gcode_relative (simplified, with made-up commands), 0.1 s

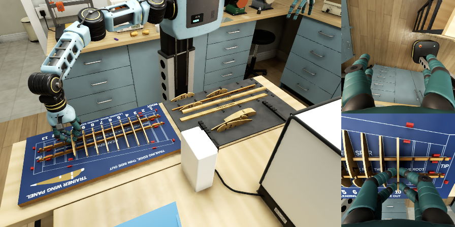R 281 -734 924, 0 0 -100, -19 -98 0, 0, tips 19 -7 131, 19 7 131, -19 7 130, -19 -7 130. L 303 505 1111, 0 0 -100, 0 -100 0, 112, tips 19 66 131, 19 -66 131, -19 -66 131, -19 66 131. Base. Camera 931 -715 1482, -64 40 -66, 55 83 -3

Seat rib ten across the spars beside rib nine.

T1 G91 G1 X0.0 Y0.0 Z-2.3
